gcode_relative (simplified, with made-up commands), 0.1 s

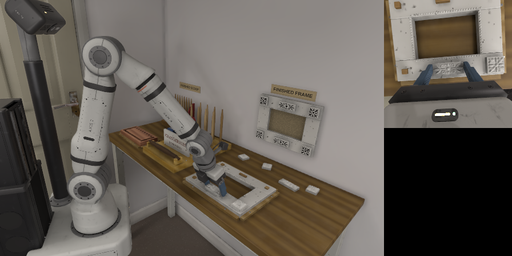R 484 -36 37, 35 16 -92, 42 -91 0, 75. Base. Camera 184 -736 564, 26 89 -36, 96 -28 2

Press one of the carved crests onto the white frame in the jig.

G91 G1 X0.0 Y0.0 Z0.0 A0.0 B0.0 C0.0 S65.8
